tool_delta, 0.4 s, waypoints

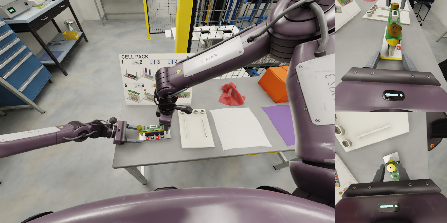R -1 526 316, 0 100 0, -16 0 -99, 36. L -150 606 301, 89 45 9, 10 0 -99, 64. Base. Head -6 53. Camera 623, 0 80 60, 100 0 0

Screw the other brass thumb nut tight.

R500500500500500500464 L500500499500500500490 B500500500
